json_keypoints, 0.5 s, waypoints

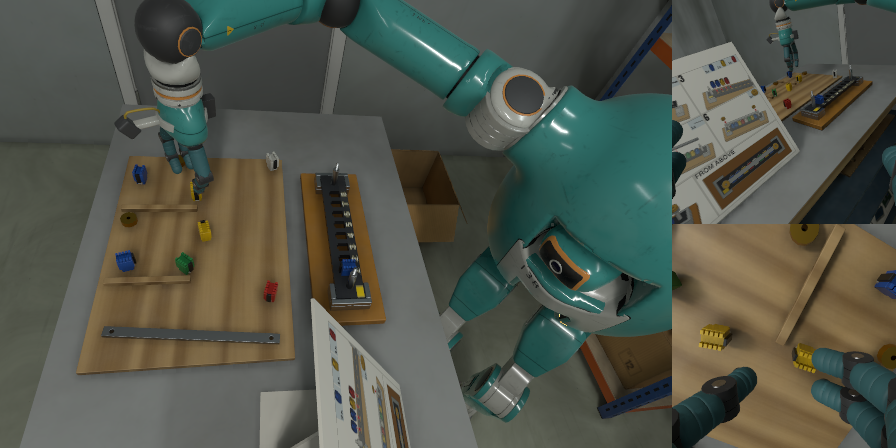R 483 -529 943, 1 -2 -100, -16 -99 1, 36, tips 0 -27 145, 12 26 146, -12 26 147. L 419 159 1069, 15 -97 -20, -96 -9 -28, 126, tips 0 75 145, 12 -74 147, -12 -74 147. Base. Camera 716 -93 1439, -53 -34 -78, -68 72 15
{"right": {"points": [482.0, -526.9, 1063.3, 487.3, -501.3, 942.9, 478.2, -556.1, 943.7], "thumb": [0.0, -26.6, 145.2], "index": [11.5, 26.3, 146.5], "middle": [-11.5, 25.7, 146.5]}, "left": {"points": [401.8, 275.3, 1093.4, 349.4, 152.7, 1049.2, 489.3, 165.4, 1089.5], "thumb": [0.0, 75.1, 145.4], "index": [11.5, -74.1, 146.5], "middle": [-11.5, -74.1, 146.5]}, "base": [0.0, 0.0, 0.000]}

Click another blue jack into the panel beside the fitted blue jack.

{"right": {"points": [523.1, -637.1, 1056.5, 535.0, -614.3, 936.1, 511.3, -664.2, 936.9], "thumb": [0.0, -26.7, 145.0], "index": [11.5, 26.2, 146.1], "middle": [-11.5, 25.7, 146.4]}, "left": {"points": [402.0, 275.3, 1093.1, 349.5, 152.7, 1048.9, 489.3, 165.3, 1089.2]}, "base": [0.0, 0.1, 0.000]}
